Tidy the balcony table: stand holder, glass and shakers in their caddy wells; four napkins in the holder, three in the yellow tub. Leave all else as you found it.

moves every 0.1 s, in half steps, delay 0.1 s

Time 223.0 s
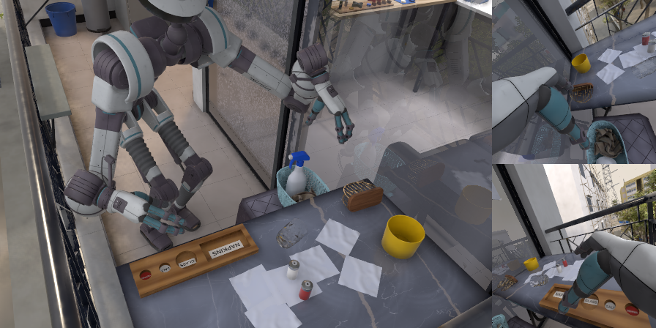C541 R459715443581553524546468417119t521486652i530630654m506630655e375778524 L583702537500600500426500567119t521513652i530370654m506370654e573730634

hold
R500496500e486492498 L500496500
R500486500e459476496 L500484500e498490497
R498472501e441456495 L498470501e494478495
R498458501e437442493 L498456501e492464496
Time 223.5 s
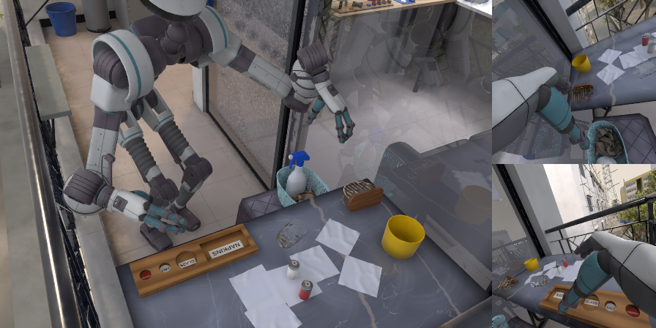C541 R459713443581553524546468417119t521486652i530630654m506630655e372777523 L583700537500600500426500567119t521513652i530370654m506370654e573729633

R498448501e440434491 L500446500499500498500e494456495
R500440500499500498500e442430484 L500440500e497450490
R500448500e459438489 L500448500e497454492
R500454500e470444493 L500454500e495456496
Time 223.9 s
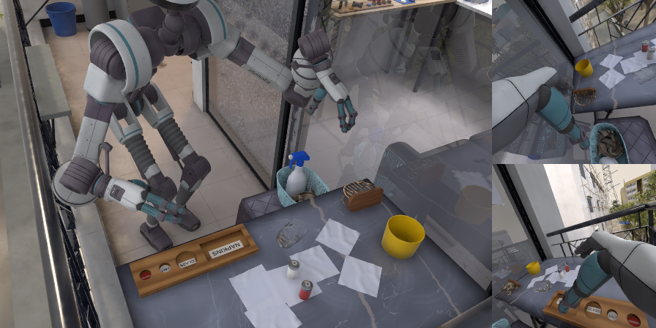C541 R459703443581553524546467418119t521486652i530630654m506630655e360764521 L583689537500600499426501567119t521514652i530370654m506370654e572721632

R503500500 L499496498e502498499
hold
hold
hold
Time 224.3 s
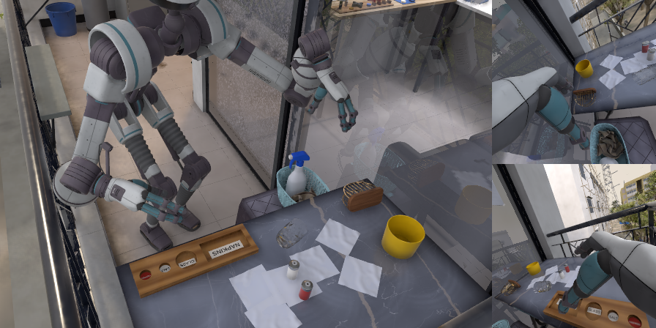C541 R459704443581553524546467418119t521486652i530630654m506630655e360764521 L583689537501600499426501567119t521514652i530370654m506370654e572720631

hold
L493498488494504499500e507492512
L481494475487508500500e511484524
L462490454476518501500e511482534
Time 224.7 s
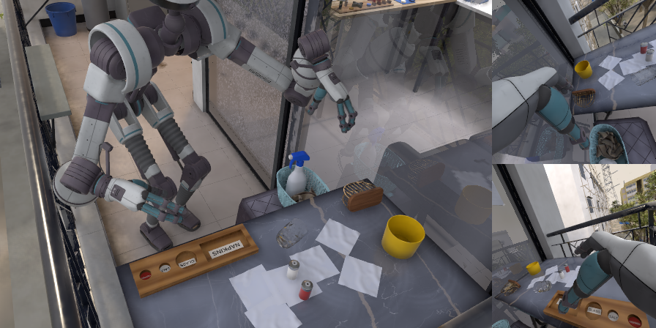C541 R460704443581553524546467417119t521486652i530630654m506630654e360764521 L582690535501600497427503568119t521514652i530370654m506370654e572720632

L443488435464526502500e495508519
R500500500 L419490421456532506500e472546496
L401496414452536509500
L386500421451536515500
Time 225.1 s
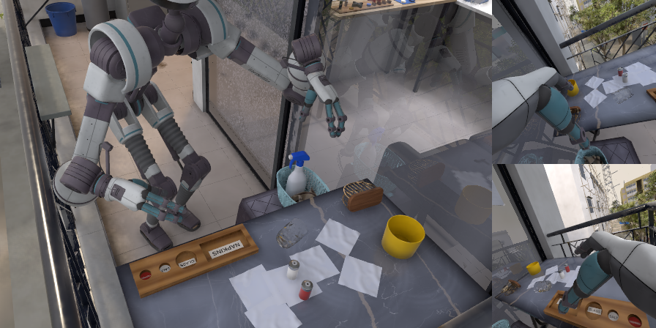C541 R460704443581553524546467418119t521486652i530630654m506630654e360764521 L570687521496597474440518578119t521514652i530370654m506370654e572721635

L379504434453536521500
L374504451454534525500
L372504462456534528500
L378504475462530532500
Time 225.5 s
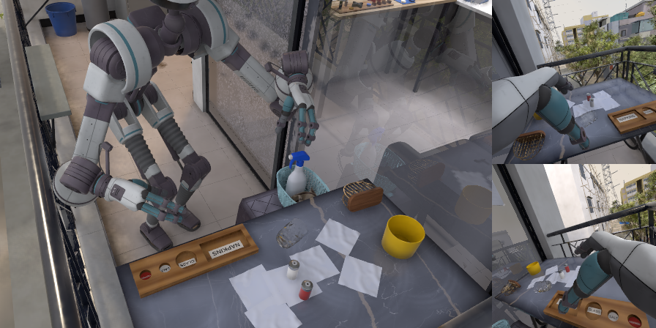C541 R460704443581553524546467418119t521486652i530630654m506630655e360764521 L545688508475583449455536582119t521514652i530370654m506370654e559738631

L392502484466526531500
L420500491474518525500
L449500496483512518500
L474500499492506509500
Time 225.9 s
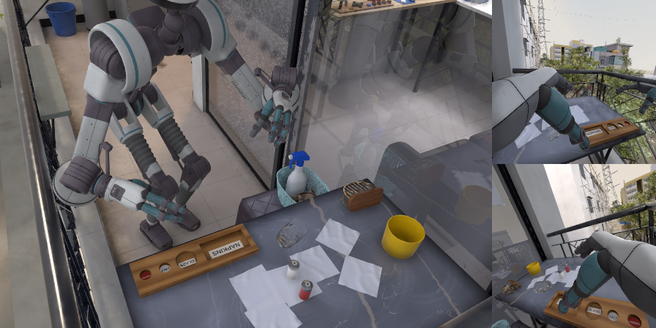C541 R459704443581553524546467418119t521486652i530630654m506630654e360764521 L525687504453565440461546580119t521514652i530370654m506370654e543753631

hold
hold
hold
B501502504
B503508516
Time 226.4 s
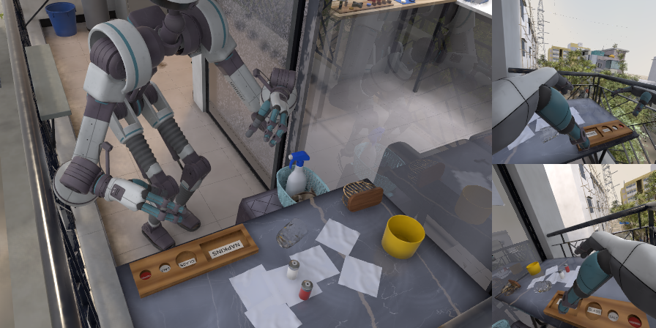C541 R459704443581553524546467418119t521486652i530630654m506630655e360764521 L523687504450562439461546580119t521514652i530370654m506370654e539756631

B507517533
B510526549
B511531558
B511532560
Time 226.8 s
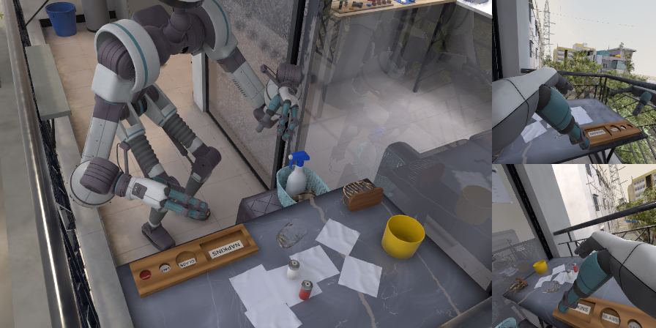C541 R478704449580552530552467421119t521486652i530630654m506630654e373764520 L536687515456563436455546576119t521514652i530370654m506370654e544755643

L498498501 B511529554
R495498498500500500500 B509522542
R496500497 B505513526
hold
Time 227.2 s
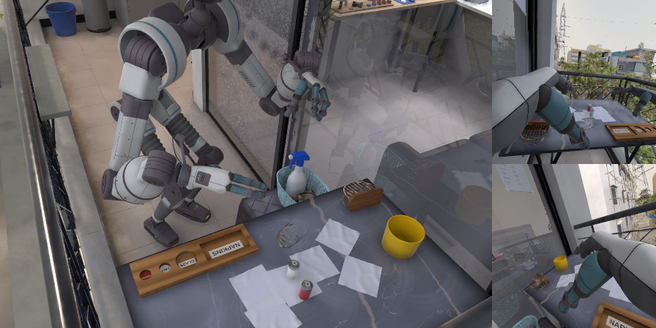C541 R514703467574553542564467430119t521486652i530630654m506630655e399764520 L562687541465562430444546569119t521514652i530370654m506370654e549756668

R495500498 L496498495 B498497494
L498496501500500500500 B496493486
B496493485
L497500499
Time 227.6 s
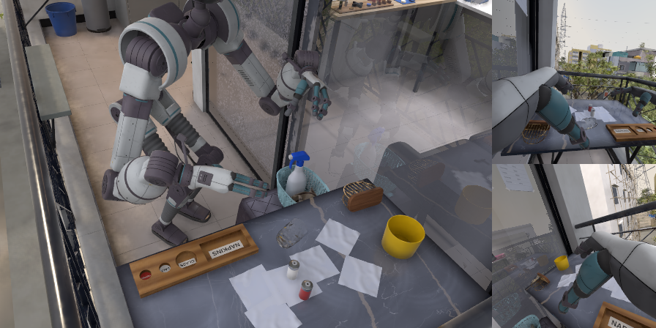C541 R512703466574553541563467429119t521486652i530630654m506630655e397764520 L560687539464562430445546569119t521514652i530370654m506370654e549755666

hold
R506500504
hold
L499500498
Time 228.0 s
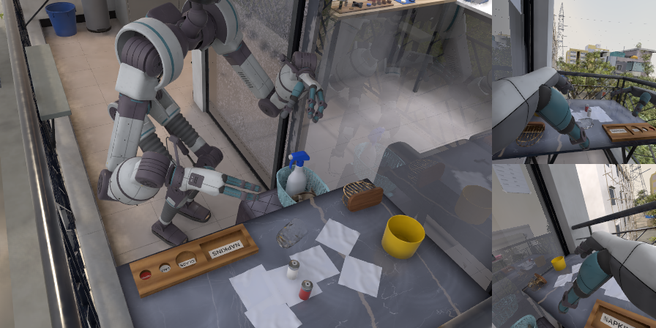C541 R508703463575553540562467428119t521486652i530630654m506630654e394764520 L557687536463562431446546570119t521514652i530370654m506370654e548755663

hold
hold
hold
hold
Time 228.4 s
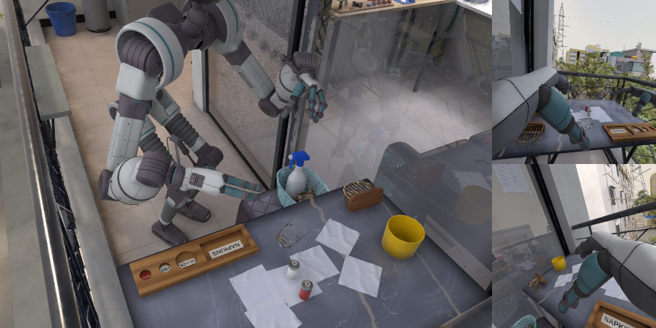C541 R508704463575553540562467428119t521486652i530630654m506630655e394764520 L557687536463562431446546570119t521514652i530370654m506370654e548756663

hold
hold
hold
hold
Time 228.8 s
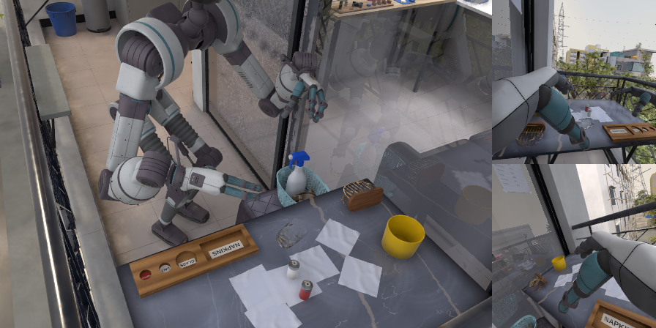C541 R508704463575553540562467428119t521486652i530630654m506630655e394764520 L558687536463562431446546570119t521514652i530370654m506370654e548756663

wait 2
Le482514477
Le466524457
L499500498e457528448
Le469518459
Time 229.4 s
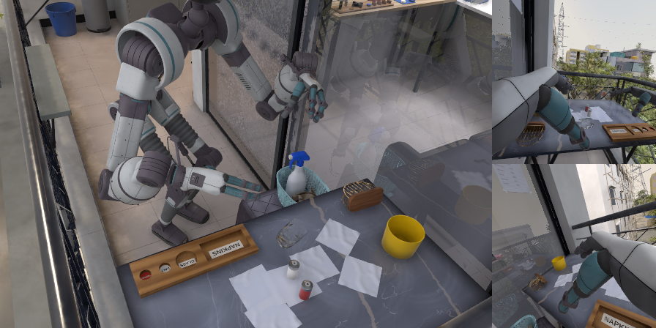C541 R508704463575553540562467428119t521486652i530630654m506630655e394764520 L558687536463562430446547570119t521514652i530370654m506370654e545758659

hold
hold
hold
hold
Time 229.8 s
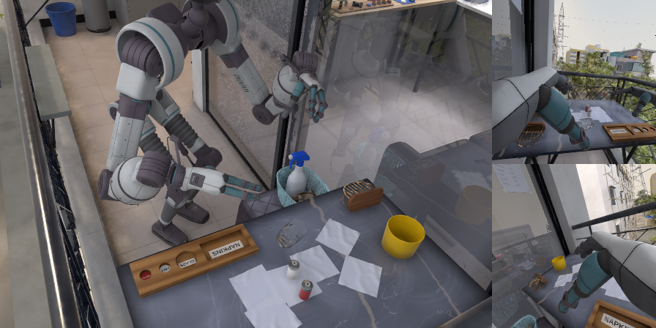C541 R508704463575553540562467428119t521486652i530630654m506630654e394764520 L558687536463562431446546570119t521514652i530370654m506370654e541760654

hold
R500494500e484488494 L500494500e506492508
R500482500e463466487 L500482500e517474521
R500464500e448444481 L498464501e524452531
R498452501e449430478 L498452501499500498500e527438533
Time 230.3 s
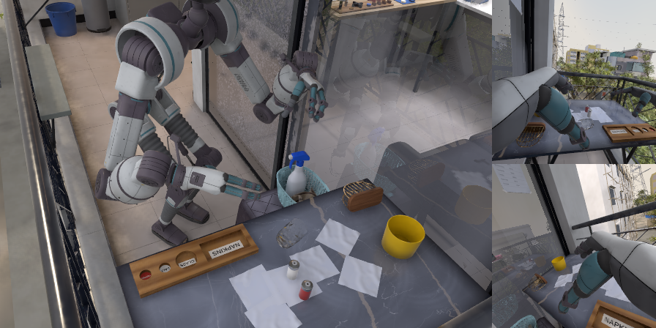C541 R508702463575553540562467428119t521486652i530630654m506630655e391761518 L558685535463562431446546570119t521514652i530370654m506370654e543758656

R498442501499500498500e455426475 L499442503e531430527
R500444500e463430478 L501444502e527434523
R502450499e472438485 L500450500e518440518
R500456500e478442491 L502456499e511444517
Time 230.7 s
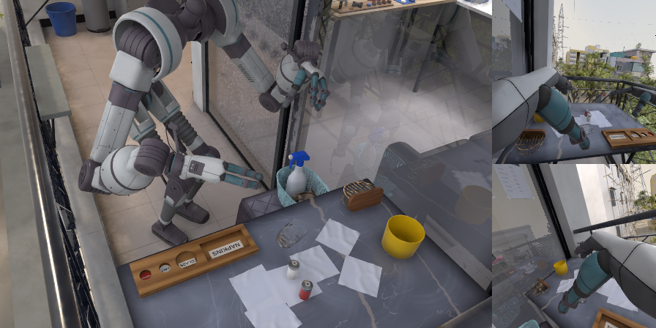C541 R508691463575553540561466429119t521486652i530630654m506630654e382747513 L557674536464562430446547570119t521514652i530370654m506370654e549745661

R500452500e480442490 L502454499e510444515
R500454500e480442492 L500452500e510442515
R500454500e480442492 L500454500e509442518
R500456500e479440493 L500456500e508442521
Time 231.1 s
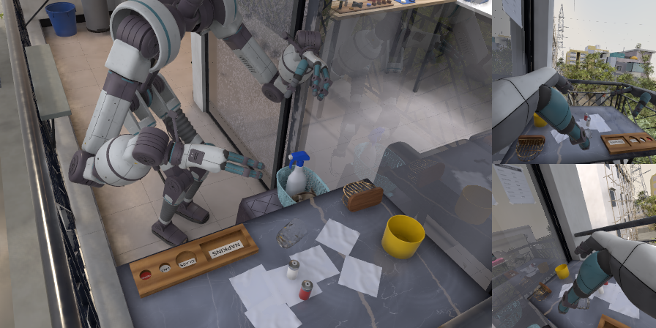C541 R508681463575552540561466429119t521486652i530630654m506630654e378735511 L557665536464562430446547570119t521514652i530370654m506370654e551734664

R500456500e479438493 L500458500e506440522
R500500500e500500500 L500500500500500500500
hold
hold
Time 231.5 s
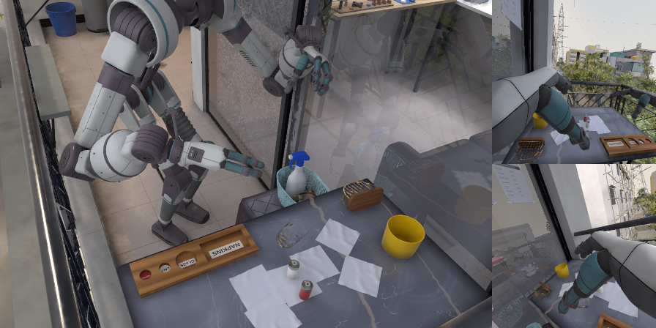C541 R507680463575553540562468428119t521486652i530630654m506630654e374729511 L557661535463562430446547570119t521514652i530370654m506370654e552728666

hold
hold
hold
Le489508487
Le474522466
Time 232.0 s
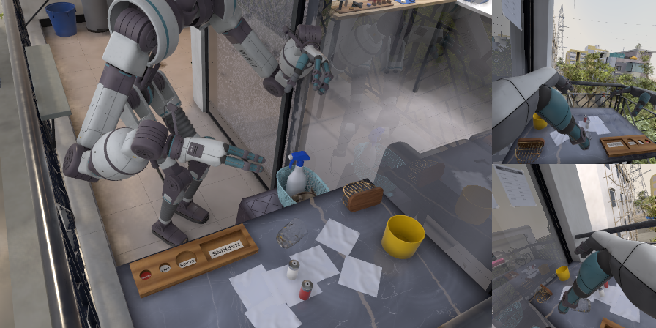C541 R508677463575553540561466429119t521486652i530630654m506630654e376729510 L557660535463562430446547570119t521514652i530370654m506370654e552728666

Le459530449
Le456532441
Le455528440
L500500500e455526440
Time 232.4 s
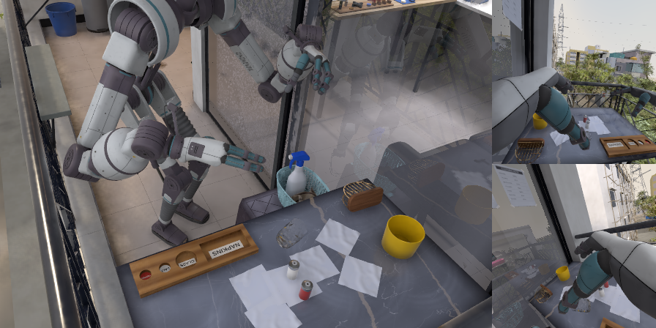C541 R508677463575553540561466429119t521486652i530630654m506630654e376729510 L557660535463561430446547570119t521514652i530370654m506370654e545733657

Le460518446
hold
hold
hold
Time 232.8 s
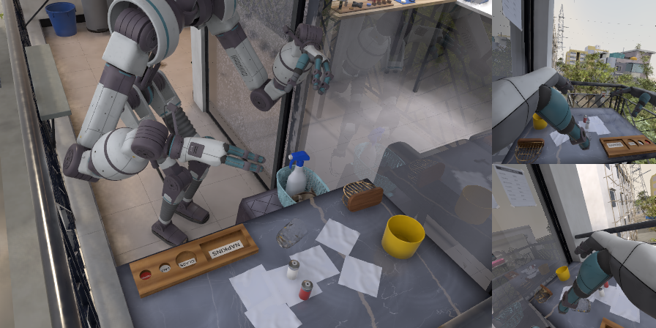C541 R508677463575553540561466429119t521486652i530630654m506630654e376729510 L557660535463561430446547570119t521514652i530370654m506370654e537737648

hold
L493506504500502500500e500502513
L481518507497508499500e500506536
L462536514496514500500e494512565
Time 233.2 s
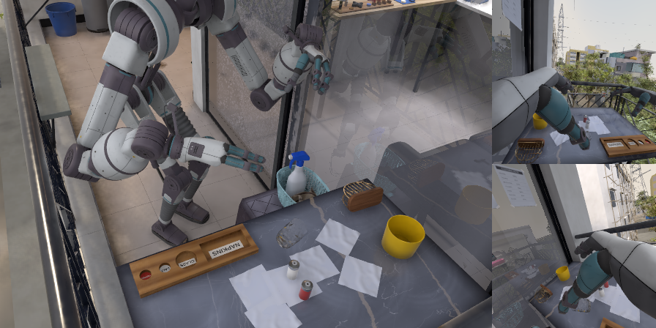C541 R508677463575553540561466429119t521486652i530630654m506630654e376729510 L557661536463562431446547570119t521514652i530370654m506370654e538737648

L446552522494520501500
L428568531492526502500
L415576535488532503500
L405574542484532503500e406542572
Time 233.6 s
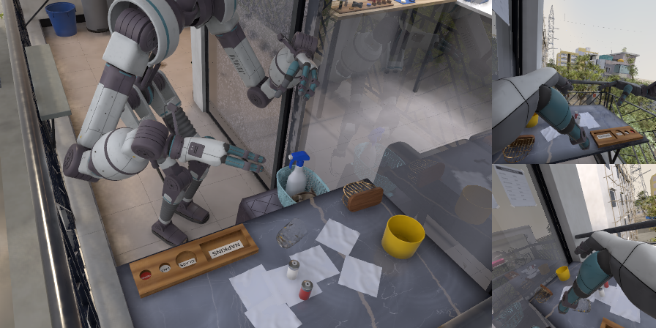C541 R508677463575553540561466429119t521486652i530630654m506630654e376729510 L546670540455559433456550575119t521514652i530370654m506370654e532742661

L402566550480532505500e395540571
L399560558478530509500e381536571
L399552562475526512500e371530574
L398542570469522515500e353524572
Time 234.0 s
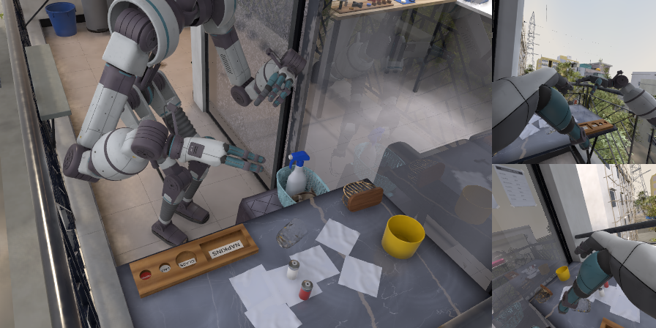C541 R508677463575552540561466429119t521486652i530630654m506630654e376729510 L527684549440550438470558575119t521514652i530370654m506370654e512750676

L400534573467518518500e339516567
L413522572468512520500e337506557
L427514565471506518500
L450506549478502515500e397490539
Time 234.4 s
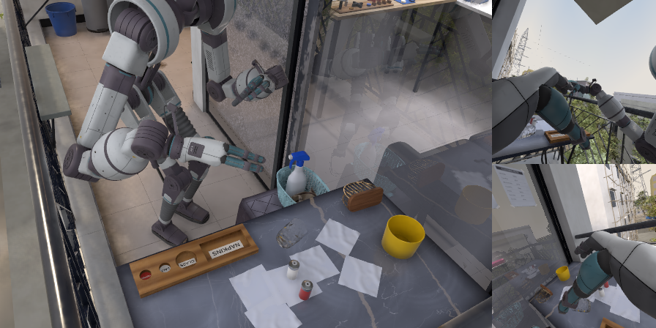C541 R508677463575552540561466429119t521486652i530630654m506630654e376729510 L507690563428529436471571565119t521514652i530370654m506370654e481753690

L468504531486502511500e443488534
L485502514
hold
L500500500
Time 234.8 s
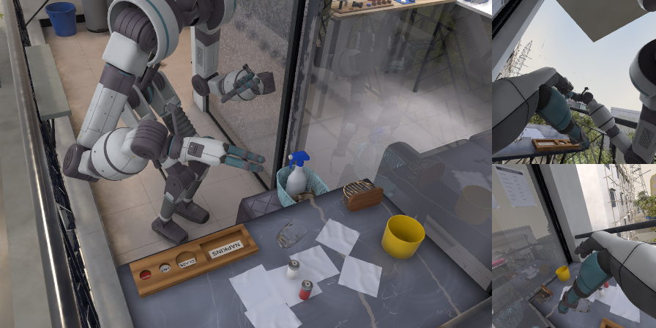C541 R508677463575552540561466429119t521486652i530630654m506630654e376729510 L499690570426516434466575556119t521514652i530370654m506370654e466751697

hold
hold
B500502499
B502507496
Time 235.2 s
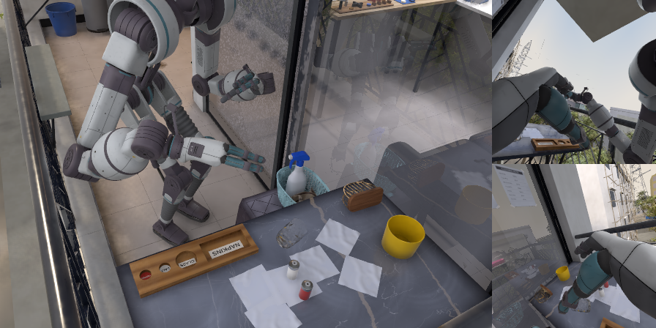C541 R508677463575553540561466429119t521486652i530630654m506630654e376729510 L499690570426516435466575557119t521514652i530370654m506370654e466751697

B505514493
B507522489
B509529486
B510533484
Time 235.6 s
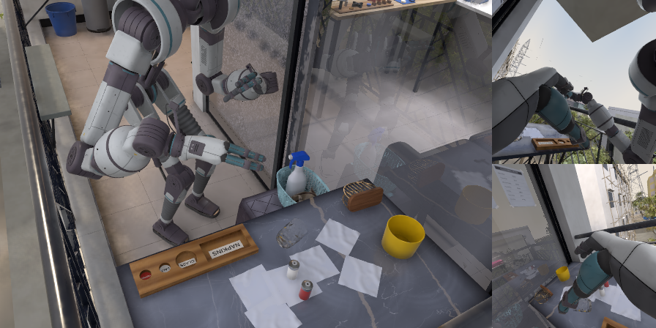C541 R509677466576552538560466427119t521486652i530630654m506630654e378729515 L503690573425516436467575558119t521514652i530370654m506370654e471751699

B511535483
B511535483
B511533483
B510529485
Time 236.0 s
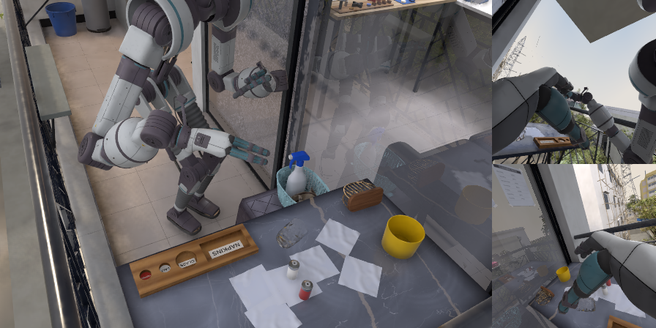C541 R512677472578552534556466424119t521486652i530630654m506630654e383729527 L511690580422516440470575559119t521514652i530370654m506370654e485751707

B508523488
B505516492
B502508496
hold
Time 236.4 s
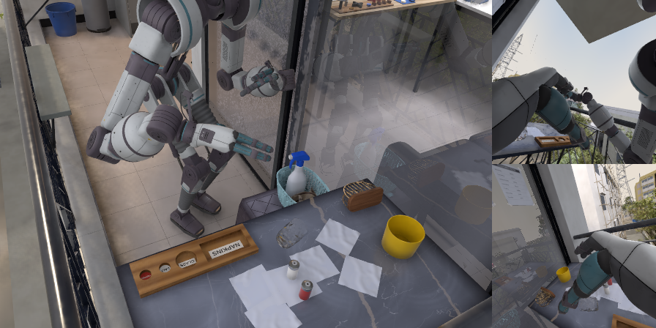C541 R515677476579553532554466423119t521486652i530630654m506630654e388729535 L517690583420516442472575560119t521514652i530370654m506370654e496751712

hold
hold
hold
hold
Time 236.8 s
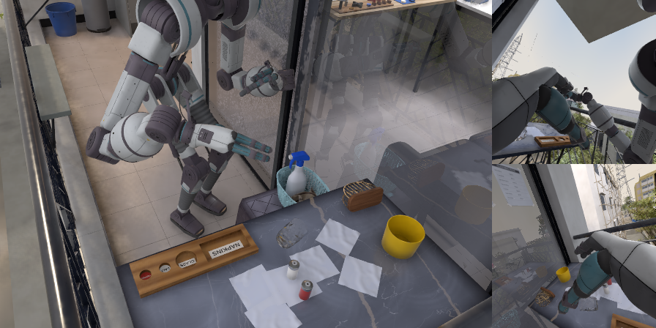C541 R514677475579552532554466423119t521486652i530630654m506630654e388729536 L516690583420516442472575560119t521514652i530370654m506370654e496751712

E496501
E476505
E445511
E410517
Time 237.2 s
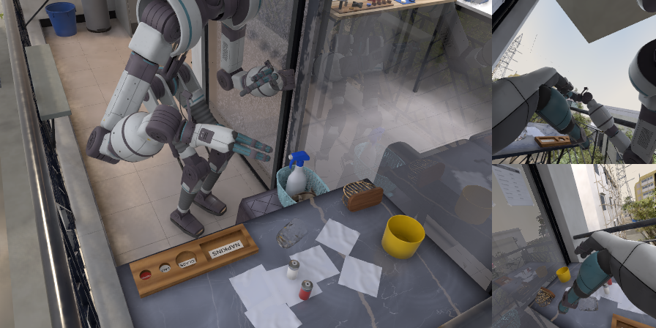C541 R514677476579553532554466423119t521486652i530630654m506630654e388729536 L516690583420516442472575560119t521514652i530370654m506370654e496751712

E384522
E376524
E389521
E420515
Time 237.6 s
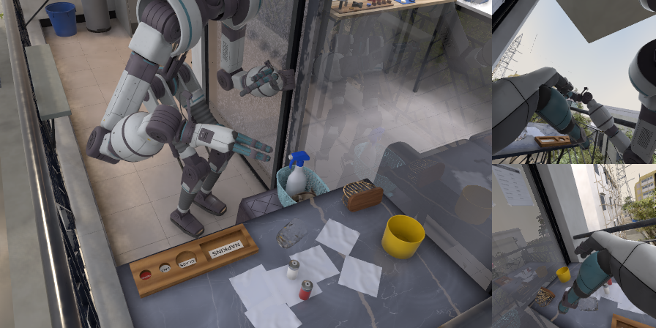C541 R514677476579553532554466423119t521486652i530630654m506630654e388729536 L516690583420516442472575560119t521514652i530370654m506370654e496751712

hold
hold
hold
hold
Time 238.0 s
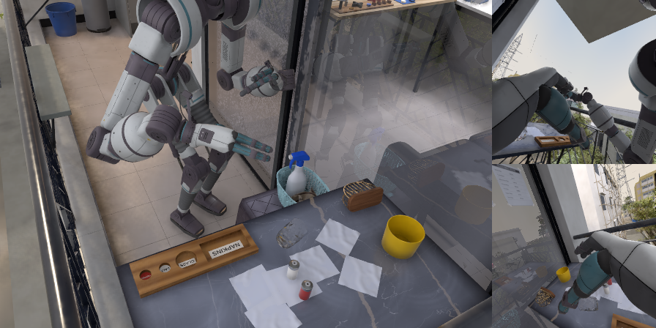C541 R514677476579553532554466423119t521486652i530630654m506630654e388729536 L516690583420516442472575560119t521514652i530370654m506370654e496751712

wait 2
R504502501
R518512510495504503500t500503501i500497501m500496500
R535522520492508506500t500507501i500493501m500493500
R549532529489510507500t500510501i500490501m500490500
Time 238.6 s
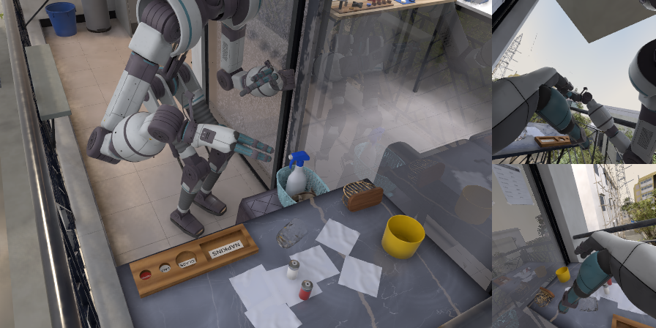C541 R516679477579554530553465423119t521488652i530628654m506628654e388729536 L516690583420516442472575560119t521514652i530370654m506370654e496751712

R560538535487512508500t500511500i500490500m500489500
R578550543482516509500t500510500i500491500m500489500e556542529
R595560551477520511500t500510500i500490500m500489500e580558544
R605568558477522513500i500490500m500490500e602568560
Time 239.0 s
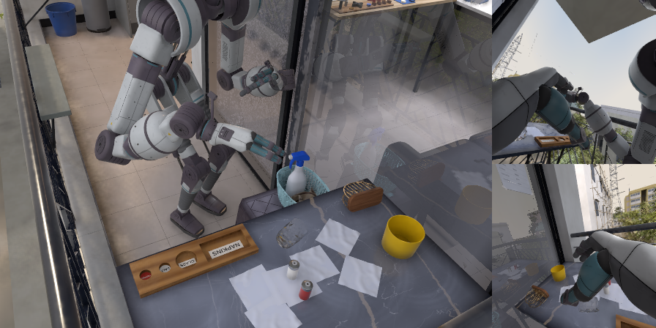C541 R530688483578561517548461422092t522502653i530614655m506614654e394734539 L516690583420516442472575560119t521514652i530370654m506370654e496751712

R608568561474524515500t500506500i500496500m500495500e615566572
R608568561474524515500t500505500i500497500m500495500e623564587
R609568560474522515500t500504500i500497500e625558601
R609570560476522515500t500503500i500498500m500498500e613544599
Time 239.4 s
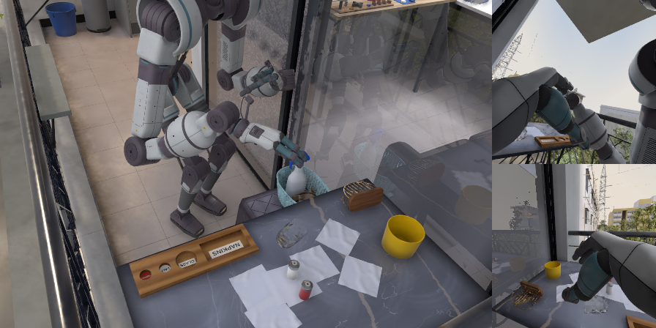C541 R551702494572569494540452422076t522509653i530607655m506606654e415747553 L516690583420516443472575560119t521514652i530370654m506370654e496751712

R611572560476524515500t500513500i500492500m500495500e582522559
R611572560474524515500t500501500i500500499m500499500e558506511
R609574558474522515500i500501500m500501500e554498484
R609574558476522515500i500503500m500502500e566496478
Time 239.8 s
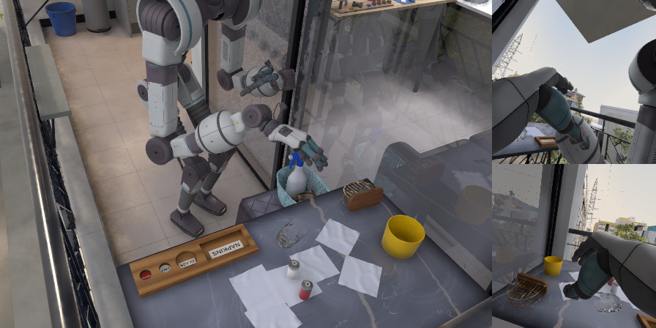C541 R573716506562573471533442425066t522516653i530603654m506603654e433753565 L516690583420516442472575560119t521514652i530370654m506370654e496751712

R609572558476522515500e578486461
R609572558474522515500e590480452
R604568554476520515500e598474446
R590560547481518513500e597470450
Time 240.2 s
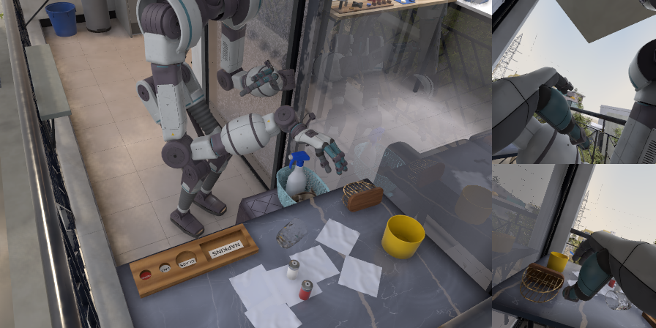C541 R594730516548572450528433431072t522512653i530605655m506604654e448751559 L516690583420516442472575560119t521514652i530370654m506370654e496751712

R570546536484514509500e583476473
R556538527487512508500e568486504
R546532526491508508500
R530518516494504504500
